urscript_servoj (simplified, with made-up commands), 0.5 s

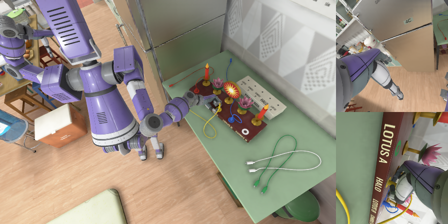R joints -46 9 56 120 -12 -47 11, -66 -648 46, -61 -67 -43, 77 -62 -15, 1, tips 17 35 104, 18 58 108, 6 45 63, -10 43 56. L joints 127 67 -22 130 124 -111 42, 268 219 429, 0 -1 -100, -82 57 0, 96, tips 15 12 123, 21 -106 124, 4 -106 125, -13 -107 122. Torso joints 394. Base. Camera -556 -434 924, 51 11 -85, -8 -98 -17
right: servoj([-0.8010, 0.1620, 0.9719, 2.1018, -0.2095, -0.8289, 0.1858])
right: rq_move(252)
right: set_thumb([0.017, 0.035, 0.104])
right: set_index([0.018, 0.058, 0.108])
right: set_middle([0.006, 0.045, 0.063])
right: set_ring([-0.010, 0.043, 0.056])
left: servoj([2.2203, 1.1641, -0.3903, 2.2646, 2.1607, -1.9393, 0.7370])
left: rq_move(0)
left: set_thumb([0.015, 0.012, 0.123])
left: set_index([0.021, -0.106, 0.124])
left: set_middle([0.004, -0.106, 0.125])
left: set_ring([-0.013, -0.107, 0.122])
set_torso([0.394])
set_base([0.000, 0.000, 0.0000])

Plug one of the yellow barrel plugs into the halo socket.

right: servoj([-0.8243, 0.1690, 0.9775, 2.1126, -0.1788, -0.8386, 0.1767])
right: rq_move(255)
right: set_thumb([0.022, 0.046, 0.100])
right: set_index([0.021, 0.044, 0.099])
right: set_middle([0.006, 0.045, 0.062])
right: set_ring([-0.010, 0.043, 0.055])
left: servoj([2.2210, 1.1646, -0.3896, 2.2644, 2.1616, -1.9397, 0.7370])
set_base([0.000, 0.000, 0.0001])
